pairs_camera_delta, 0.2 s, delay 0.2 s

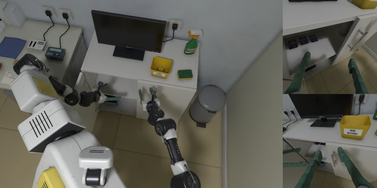R 27 -16 1301, -20 -55 81, 98 -17 12, 52. L -202 -16 1449, 52 -18 83, 70 65 -30, 124. Camera 1577, 3 -44 -90

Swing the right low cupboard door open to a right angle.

R: position x=+0 y=+0 z=+0 rotation rx=+0.1 ry=-0.1 rz=+0.0 | L: position x=+15 y=+2 z=+15 rotation rx=-0.6 ry=-2.3 rz=-2.6
